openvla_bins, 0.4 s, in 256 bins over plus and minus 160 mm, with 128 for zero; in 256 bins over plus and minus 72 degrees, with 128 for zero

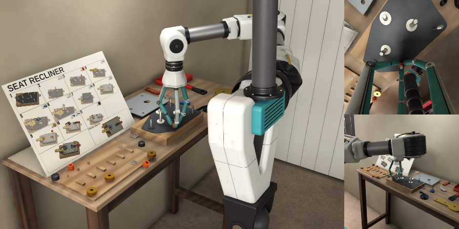R 10 30 1435, 1 91 42, 94 14 -32, 12, tips 0 -13 198, 9 6 199, -12 6 200. Base. Camera 708, 1 -90 -44

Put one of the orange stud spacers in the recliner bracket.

128 128 128 128 128 128 16 128 119 131 142 133 134 113 136 135 128 128 128
